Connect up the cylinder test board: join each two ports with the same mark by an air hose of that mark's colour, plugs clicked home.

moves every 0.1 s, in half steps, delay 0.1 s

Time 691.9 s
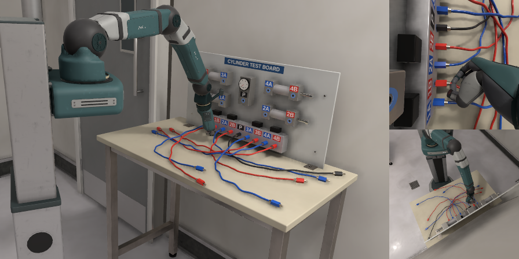C518 R524624641504564577521574436000t518537606i519551608m507545562e478506569

R521500522
R526500527t504524483i506477480
R529500530
R533500533i506477481
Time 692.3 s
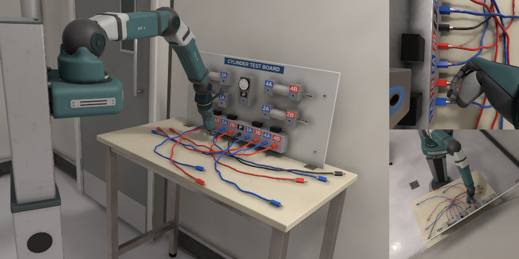C518 R525623642504564576521574436000t518538605i519551607m507545562e478508569

R536500536
R538500537
R535500534t504523485
R509510506500500502500 B500500500
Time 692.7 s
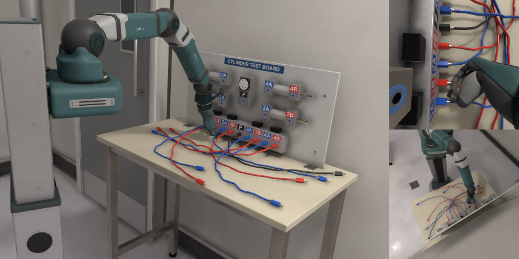C518 R525623642504564576521574436000t517538605i519552607m507545562e478509569

hold
hold
hold
Rt504524483
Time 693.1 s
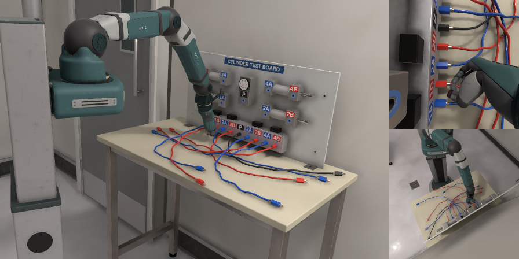C518 R525624641504564576521574436000t517538606i519551608m507545562e478507569

R507502512
R506502510
R504502509
R502500507
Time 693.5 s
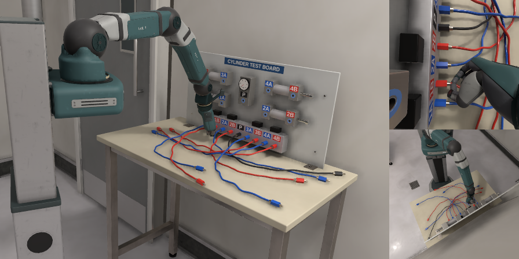C518 R525624641504565576521574436000t517538606i519551608m507545562e478507569

R503500505
R502502500500500500500
hold
hold
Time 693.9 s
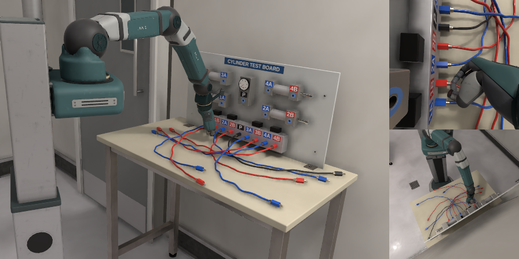C518 R525624642504564576521574436000t517538606i519551608m507545562e478506569

hold
R500500500500500500500
hold
hold
hold
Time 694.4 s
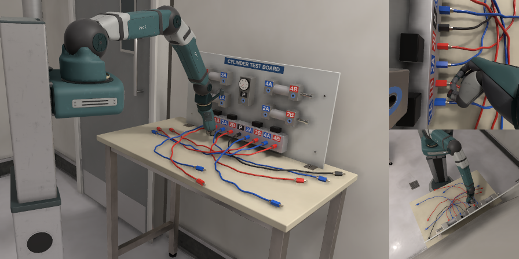C518 R525624641504564577521574437000t517538606i519551608m507545562e478506569

R500500500
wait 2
Ri506477479
hold
Rt503519487i504482485m500500502
Rt501504496i501499495m500499503
Rt500491500i498514499m500498510
Rt500488501i498517499m500497509
Rt500485503i497517500m499499508
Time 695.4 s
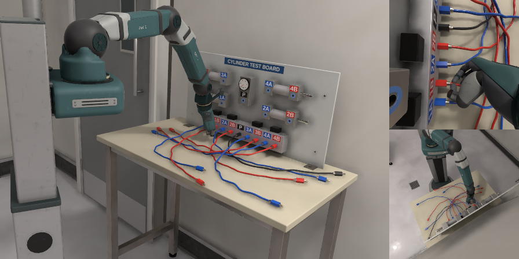C518 R525624642504564577521574437000t517537605i519554608m507545564e478506569

Rt500492501i499508500
Rt500498499
Rt500501499m500501501
R499488487500502500500i500500501
